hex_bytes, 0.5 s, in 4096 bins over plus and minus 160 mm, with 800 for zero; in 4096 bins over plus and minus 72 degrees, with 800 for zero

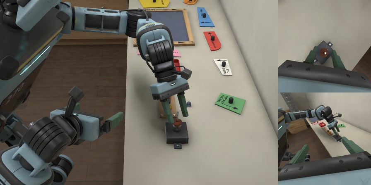R -110 615 762, 38 36 85, 92 -6 -39, 110. L 114 800 970, 27 87 -42, -84 0 -55, 47. Base. Camera 884, -1 59 81, 100 1 0

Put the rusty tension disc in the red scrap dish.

8008008008008008000007B480588B7FC800806936800800800
